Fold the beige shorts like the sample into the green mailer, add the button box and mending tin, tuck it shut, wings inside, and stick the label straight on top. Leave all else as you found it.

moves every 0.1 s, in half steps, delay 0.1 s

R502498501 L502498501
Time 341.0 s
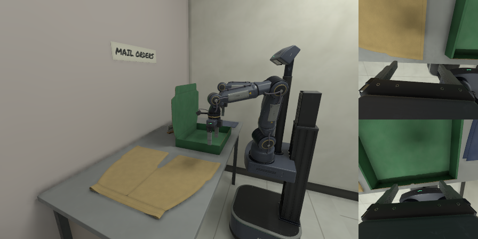C515 R579584559500600500549500587110e655527541 L546593466500600500549500587110e623519464

R502496501 L502494501
R502488501e500490500 L502486501e500488500
R502476501e500476500 L502476501e500476500
R502466501e500466500 L502466500e500464500
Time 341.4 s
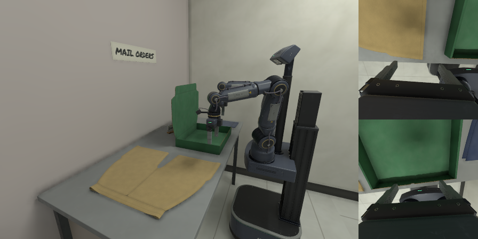C515 R579581559500600500549500587110e655525541 L546590466500600500549500587110e623517464

R504460499e500462500 L502458500e500460500
R504450499e500458500 L502448501e502458500
R502446501e500458502 L502448501e502458500
R502454501e500458500 L502454501e500460500
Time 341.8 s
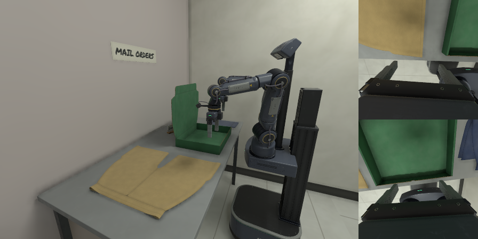C515 R579571559500600500549500587110e655516541 L546580466500600500549500587110e623508464

R502458501e500458500 L502458501e500458500
R502458501e500458498 L504458499e500458500
R502458501e500460500 L504458499e500458500
R502458500e500458500 L502454501e500458500
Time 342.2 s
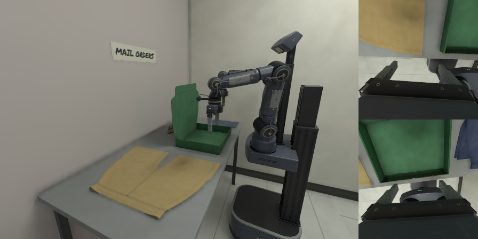C515 R579563559500600500549500587110e655509541 L546572466500600500549500587110e623501464

R502456500e500458500 L502454501e500458500
R502456501e500458500 L502456501e500458500
R502460501e500460498 L502460501e500458500
R502460501e500460498 L502460501e500458500
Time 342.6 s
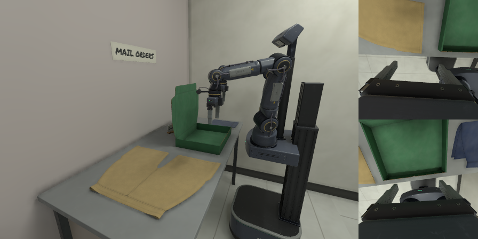C515 R579553559500600500549500587110e655497541 L546561466500600500549500587110e623490464

R502456501e500458500 L502456500e500458500
R504456501e500458500 L502454500e500458500
R504458501e502458500 L504456501e500460500
R502458501e500460500 L504458501e500460500
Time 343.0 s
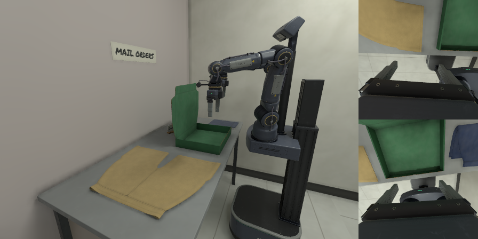C515 R579544559500600500549500587110e655488541 L546552466500600500549500587110e623480464

R502458501e500460500 L502458501e500460500
R502462501e500462498 L502462501e498460500
R502468500e500460498 L502468501e498458500
R504480499e501468498 L502478501e498466500
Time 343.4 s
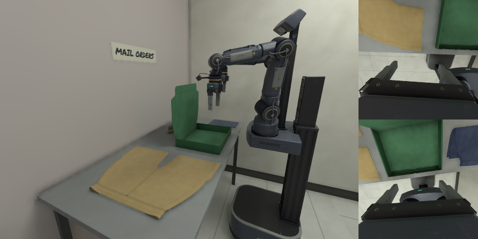C515 R579535559500600500549500587110e655479541 L546544466500600500549500587110e623471464

R504490501e501484498
L504496501
hold
R502496501
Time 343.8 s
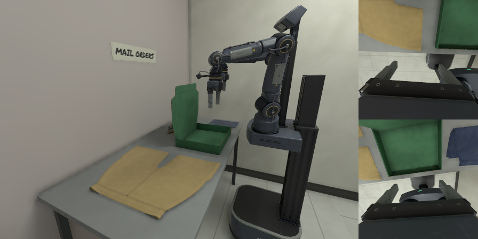C515 R579535559500600500549500587110e655477540 L546543466500600500549500587110e623469464

hold
hold
B500504500
B500511500
B500520500
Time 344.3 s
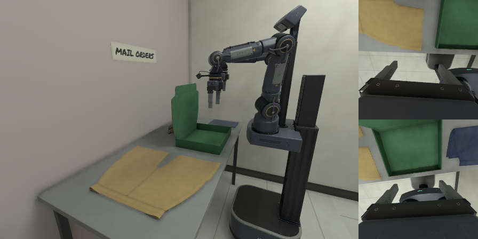C515 R579534559500600500549500587110e655477540 L546543466500600500549500587110e623469463

B500529500
B500538500
B500545500
B500552500
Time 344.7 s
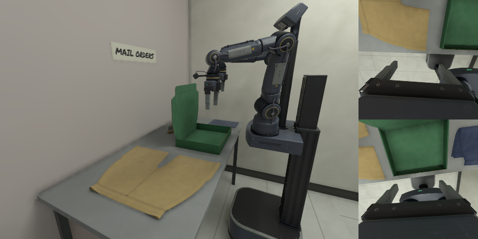C515 R573534548500600500549500587110e649477529 L540543455500600500549500587110e617469453

B500558500
B500563500
B500566500
L502498500 B500569499
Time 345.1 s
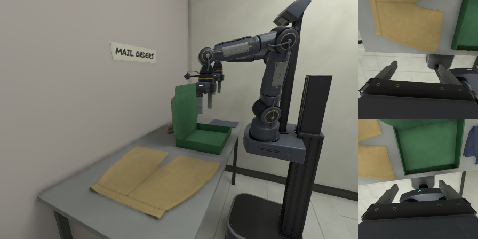C515 R559534523500600500549500587110e633477502 L526543430500600500549500587110e601469425

B500570499
B500567500
B500567500
B500563500
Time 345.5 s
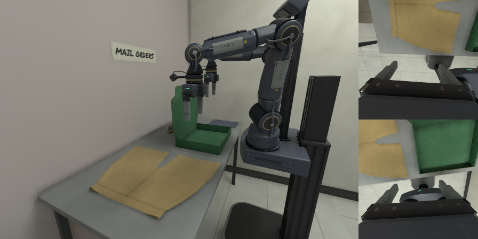C515 R544534497500600500549500587110e618477476 L511543403500600500549500587110e586469399

B500560500
B500552500
B500548500
B500540500
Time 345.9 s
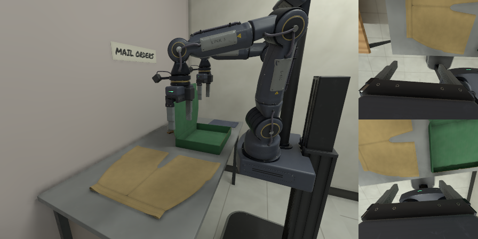C515 R533534478500600500549500587110e609477459 L500543384500600500549500587110e577469382

B500530500
B500523500
B500513500
B501506500
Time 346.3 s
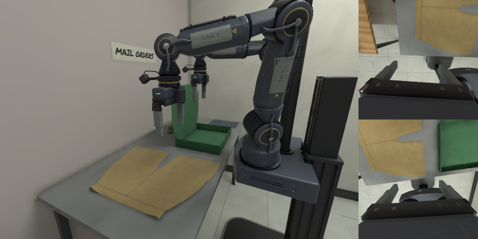C515 R525534465500600500549500587110e602477446 L492543371500600500549500587110e569469369

B506508500
B515518500
B524528500
B531537500
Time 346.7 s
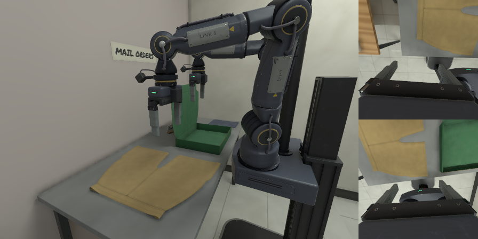C515 R520534462500600500549500587110e593477442 L487542368500600500549500587110e560469365

B536543501
B537545501
B537544500
B534540500
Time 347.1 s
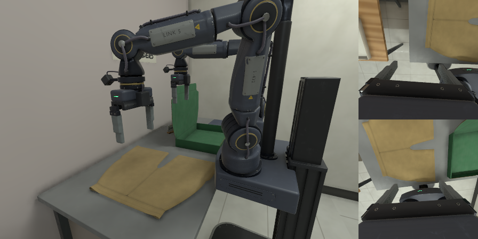C515 R496534453500600500549500587110e569477433 L463543359500600500549500587110e537469356

B528534501
B521526500
B512514500
hold
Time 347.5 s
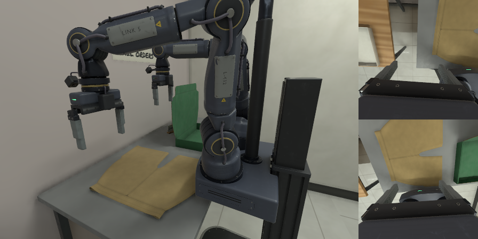C515 R479534446500600500549500587110e556477428 L446543353501600500549500587110e524469351

B501501500
hold
B501502500
B502503500
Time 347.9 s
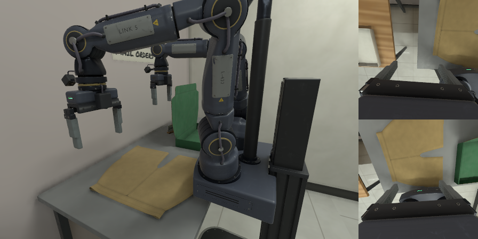C515 R479534447500600500549500587110e555477428 L446543353500600500549500587110e523469351

B503504500
B504504500
B504504500
B504505500
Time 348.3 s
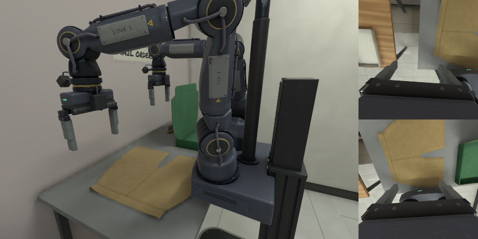C515 R477534446500600500549500587110e553477427 L444543352500600500549500587110e521469350

B504506500
B505506500
B506507500
B506507500
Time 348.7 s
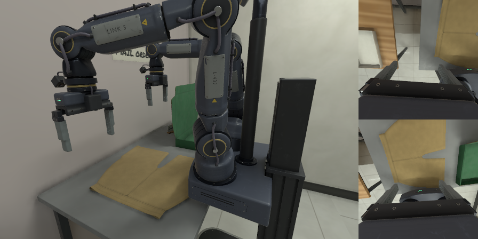C515 R474534444500600500549500587110e549477425 L441543350500600500549500587110e517469349

B506507500
B507508500
B507508500
B507508500
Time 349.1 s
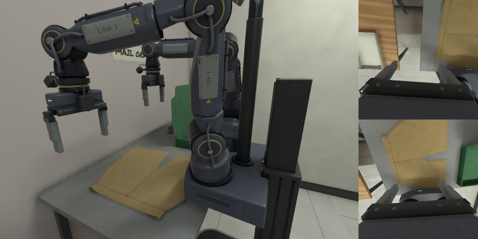C515 R470534443500600500549500587110e546477424 L437543349500600500549500587110e514469348

B507508500
B507509500
B506508501
B506508501
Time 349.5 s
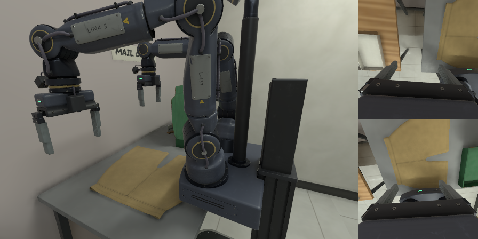C515 R466534441500600500549500587110e542477423 L433543348500600500549500587110e510469346

B507508500
B507508500
B506507500
B506507500
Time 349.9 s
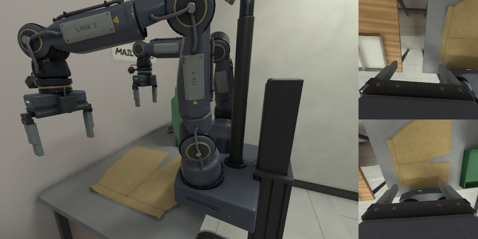C515 R461534440500600500549500587110e538477421 L429543346500600500549500587110e506469344

B506507500
B505506500
B504506500
B504505500
